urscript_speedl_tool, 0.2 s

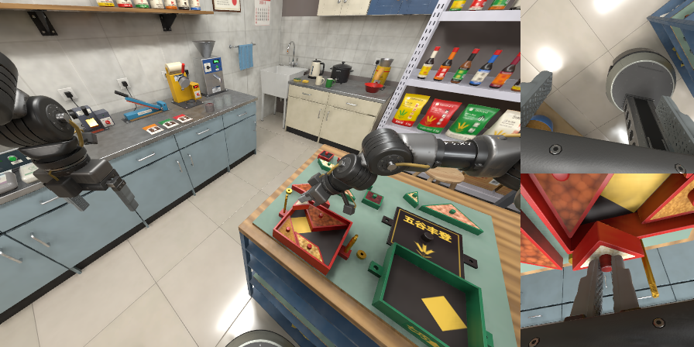R 151 460 397, -40 85 34, -64 0 -77, 11. L -364 328 260, 0 100 0, 100 0 0, 110. Base. Camera 572, 0 66 75, 100 0 0

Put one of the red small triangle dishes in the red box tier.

speedl(in_tool([0.021, 0.001, 0.033, 0.00, 0.00, 0.00]), a=5) # right
rq_move(254) # right
speedl(in_tool([0.000, 0.000, 0.000, 0.00, 0.00, 0.00]), a=5) # left
rq_move(0) # left
set_base([0.000, 0.000, 0.00])
